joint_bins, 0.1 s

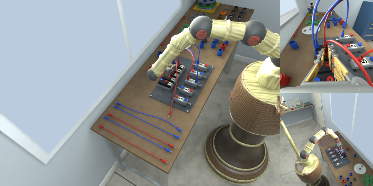R joints -8 56 16 76 -52 78 -28, 608 -135 943, -30 -82 -49, -94 35 1, 12. Torso joints 328. Base. Camera 404 933 2012, 27 -57 -78, -95 -30 -11

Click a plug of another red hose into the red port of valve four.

128 129 128 127 128 127 128 0 128 128 128 128
